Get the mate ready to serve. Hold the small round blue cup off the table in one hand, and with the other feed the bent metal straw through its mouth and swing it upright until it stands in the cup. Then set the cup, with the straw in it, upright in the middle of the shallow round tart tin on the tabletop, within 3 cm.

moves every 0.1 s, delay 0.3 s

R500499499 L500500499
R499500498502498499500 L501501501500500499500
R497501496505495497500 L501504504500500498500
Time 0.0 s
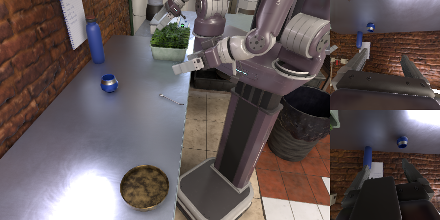C539 R490589536432573499513511401094e538484508 L512578410422550539451491413094e578485397

R493502494509492494500 L500507506499501497500
R490503491512489491500 L500509508498501496500
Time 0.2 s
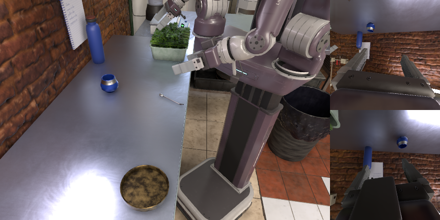C539 R490589536432573499513511401094e538484508 L512578410422550539451491413094e578485397

R487504489516485489500e491496486 L500512511498501495500
R485505488519482487500e490496485 L500514514498502494500
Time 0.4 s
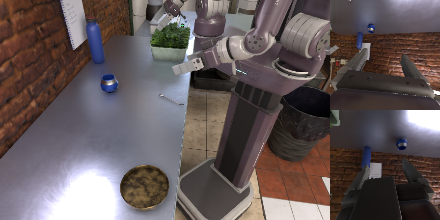C539 R489589535435576499518515403094e537483507 L512579411423551539451492413094e578485398

R484505487520481486500e491498485 L500516517498502493500
R484504488520480486500 L500518519497502492500
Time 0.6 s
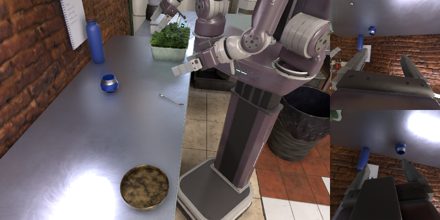C539 R487590533439579501526521406094e536483504 L512581413425554539450492414094e576485399

R484504488520480486500 L501520521497503491500
R483504487521480486500 L501522522497503491500
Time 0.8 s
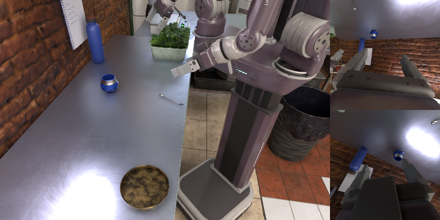C539 R483592530450586506545532417094e534482501 L512585417429559539448493415094e574486400

R482504487520479486500 L500523522496502490500
R481505486517478486500 L501522522496502490500
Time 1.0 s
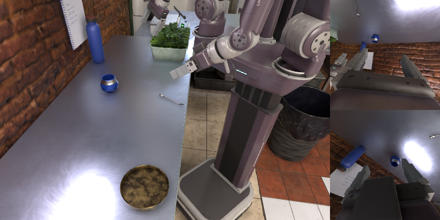C539 R479593528458590512561538431094e531482498 L512589422433564538447495416094e572487403

R479506485515477486500 L501522522497503491500
R478506484514476486500 L500523522497503491500
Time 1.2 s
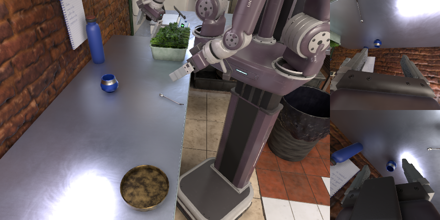C539 R476594526464591519572540444094e528482496 L512593426437568538445496417094e568489405

R478506483513475485500 L501524521497502491500
R478505482513475485500 L502524520497502491500
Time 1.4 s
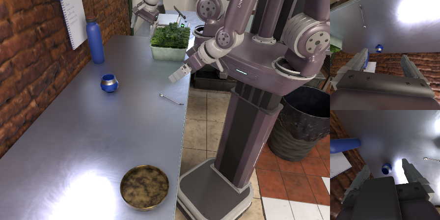C539 R471596523472592527588536468094e520481495 L512600432445575536443498418094e565490409

R478506482512474486500 L502524519497502491500
R478508482511473487500 L502524519498503491500
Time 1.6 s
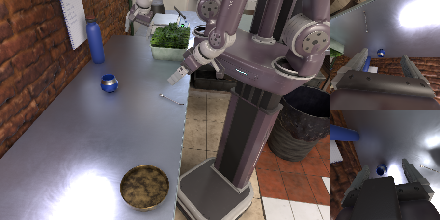C539 R465598519478592532596527488094e512482494 L511605437451580535441500419094e561493413

R479514482510471490500 L502524520498503492500
R479520482507470494500 L502524519497502492500
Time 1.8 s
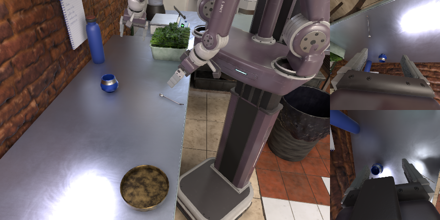C539 R460599516482591537598516510094e505484491 L511611442457584534440502420094e557496417

R480524481505469496500 L502524518497502492500
R481526480504468498500 L502524517498502493500
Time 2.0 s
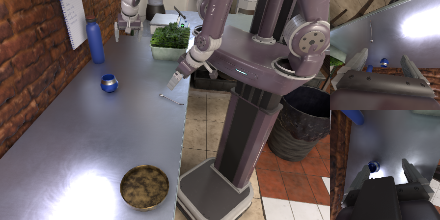C539 R455602512483590541595504531094e500487487 L512617447464587533439505421094e553499421

R485529483504471502500 L502520515498502494500
R492532486504475506500 L502516512499501495500
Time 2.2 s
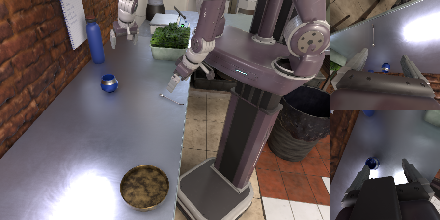C539 R450607508478589540585498553094e494491485 L512622451470590531438507422094e549503425

R496533487503477509500 L502514510499501496500
R498534488501478511500 L502513509499501497500
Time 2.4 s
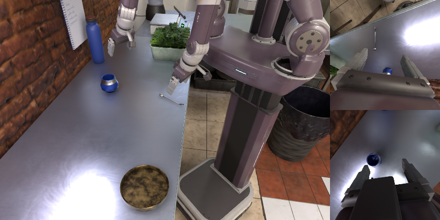C539 R446612505472588538574495567094e490496483 L512627454474592530438508422094e545508429

R500536488501478512500 L502512508499501497500
R502530489500482510500 L501509507499501497500
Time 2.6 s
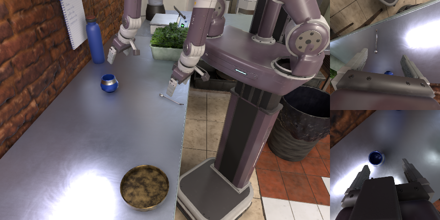C539 R444621502459585534556494582094e485502482 L512631457479593529437510423094e542511432

R503522492500487508500 L501507506499501498500
R503511496500493505500 L502504503500500499500
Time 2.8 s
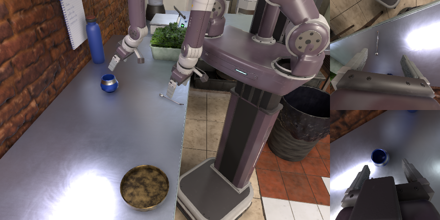C539 R443629499447580527542497591094e481510483 L512634459482594528437511423094e540513435

R503503498
Re512500504 L502499499500500500500
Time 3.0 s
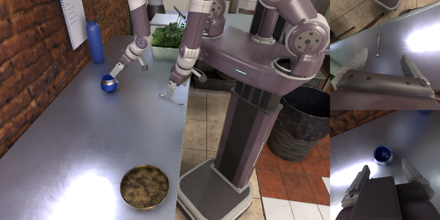C539 R442635497439576521531499595094e478520484 L512637461484595528437512423094e539515436

Re513499504
Re511498503
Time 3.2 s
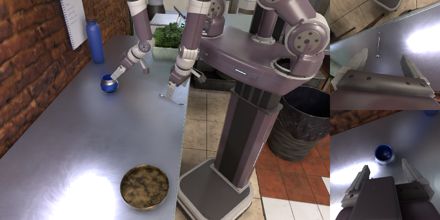C539 R442637496436574519527499596094e476524485 L512637462485595527437512423094e538516437

Re510499503
Re510499503
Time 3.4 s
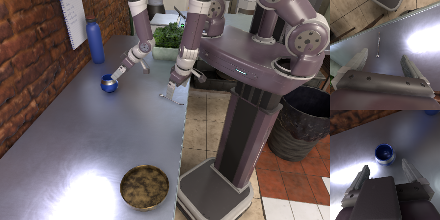C539 R443637496436574518527499596094e477525485 L512637461485595527437512423094e538516437

R503498500e511499502 L502499500e499500500
L503498500e500499501
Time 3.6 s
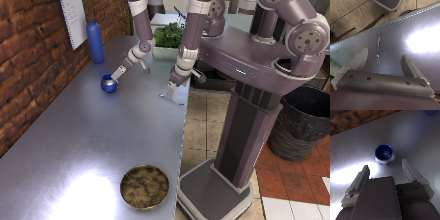C539 R443637496436574518527500596094e477525485 L512637461485595527437512423094e538516437

Le500499501
hold
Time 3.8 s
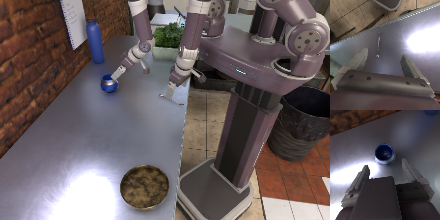C539 R443637496436575518527500596094e477525485 L512637461485595527437512423094e538516437

hold
hold
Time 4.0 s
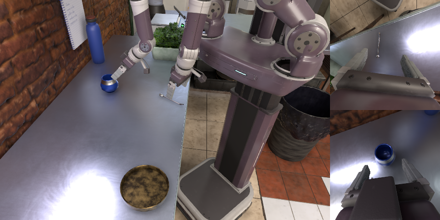C539 R443637496436574518527500596094e480524485 L512637461485595527437512423094e538516437

R498504500 L501505504500501500460
R494511501 L501511508500502500460
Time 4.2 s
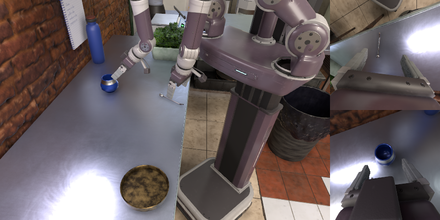C539 R443637496436574518527500596094e479524485 L512637461485595527437512423094e538516437

R489519502 L500517513499502499460
R485524503 L499522517499502499480
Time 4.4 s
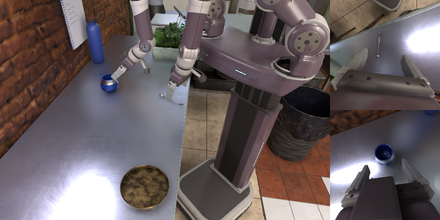C539 R443637496436574518527500596094e479524485 L512637462485595527437512423091e538516437

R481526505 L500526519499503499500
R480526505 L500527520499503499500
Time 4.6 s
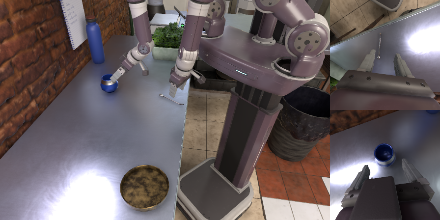C539 R441641497436574518527500596094e478527485 L512641464486595527436512425040e537519439

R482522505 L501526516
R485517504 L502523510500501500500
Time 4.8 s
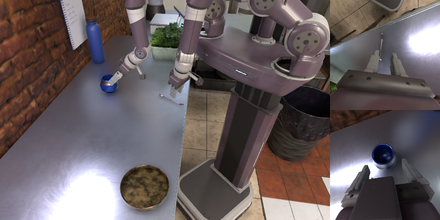C539 R438645497436575518527500596094e476533486 L512645467487596527435512425034e536523443

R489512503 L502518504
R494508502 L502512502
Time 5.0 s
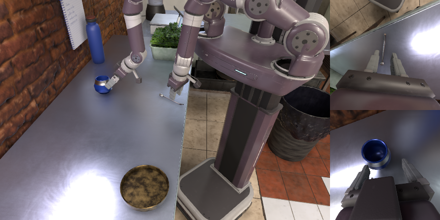C539 R433652499436575518527500596094e474539487 L511651472489596526433512427034e535530447

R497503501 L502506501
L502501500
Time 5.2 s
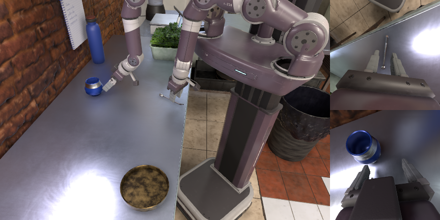C539 R429657500436575518527500596094e473543488 L512658475489596526432512427034e535535449

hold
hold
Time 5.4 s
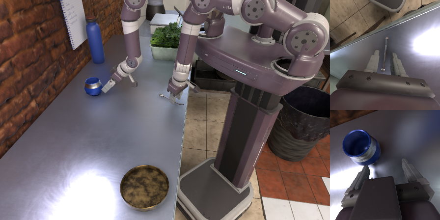C539 R427659500436575518527500596094e472546489 L512660475489596526432512427034e534538449

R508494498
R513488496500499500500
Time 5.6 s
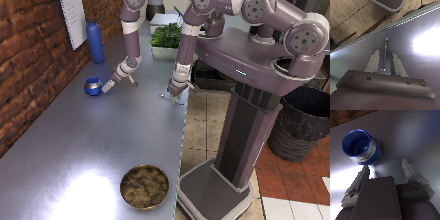C539 R427659500436574518527500596094e472546489 L512660475489596526432512427034e534539450

R505482490500494500500
R494479483500489500500
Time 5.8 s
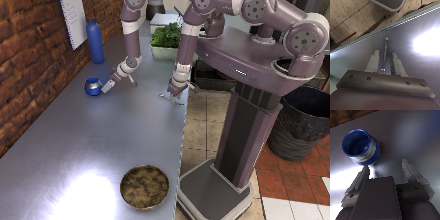C539 R427659500436574518527500596094e472546489 L512660475489596526432512427034e534539449

R485480480500486500500
R478485480500486500500
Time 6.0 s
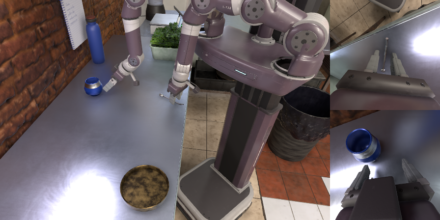C539 R430655499436575517525500597094e473544488 L512660475489596526432512427034e534539449

R473498487500490500500
R473511494500495500500
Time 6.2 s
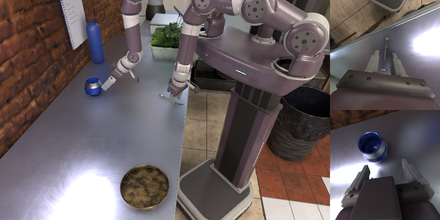C539 R427651495434575511516500599094e473539488 L512660475489596526432512427034e534539449

R476516499
R480517500
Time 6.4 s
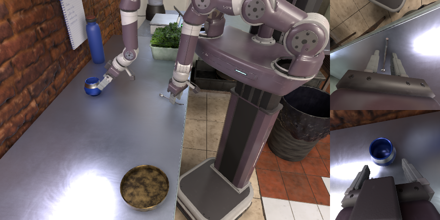C539 R421649491434575504506500600094e473537488 L512660475489596526432512427034e534539449

R485514500
R490511500
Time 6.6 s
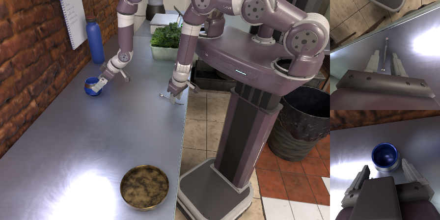C539 R417651490434575503503499600094e472540488 L512660475489596526432512427034e534539449

R495505500
hold
